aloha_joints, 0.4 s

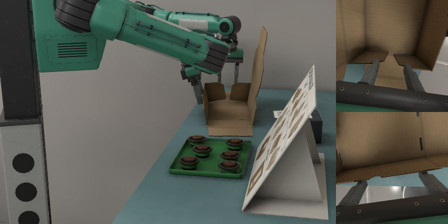R joints 67 -6 -92 85 -127 91 -73, 497 173 945, 25 -5 -97, -25 -97 -2, 108. L joints 62 43 -70 89 70 -91 -66, 629 276 973, -2 1 -100, -95 32 2, 51. Torso joints 765. Base. Camera 38 -1740 1475, 17 94 -29, 98 -18 -2
[1.091, 0.752, -1.225, 1.556, 1.229, -1.586, -1.153, 0.46, 1.168, -0.104, -1.614, 1.479, -2.221, 1.590, -1.282, 0.98, 0.765, 0.000, 0.000, 0.000]

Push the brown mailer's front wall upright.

[1.071, 0.748, -1.232, 1.543, 1.218, -1.565, -1.159, 0.46, 1.168, -0.107, -1.613, 1.472, -2.220, 1.589, -1.286, 0.98, 0.765, 0.000, 0.000, 0.000]
